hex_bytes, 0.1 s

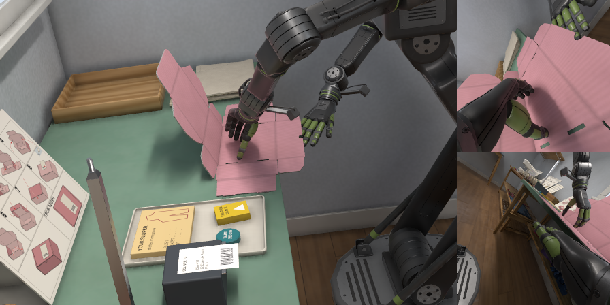R 152 918 1753, -18 94 -31, -47 -35 -81, 28, tips 56 104 74, 26 141 100, 5 153 102, -17 145 97, -40 123 85. L -78 801 1592, -41 91 3, -3 2 -100, 85, tips 15 3 124, 20 -97 125, 4 -96 125, -12 -97 122, -28 -96 107. Base. Camera 1598, -6 46 89, 99 14 0

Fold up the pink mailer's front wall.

7FA8067FC800800800B5E800800800800800800800800800800800800800800800800800800800800800238800800800800800800800800800800800800800800800800800800
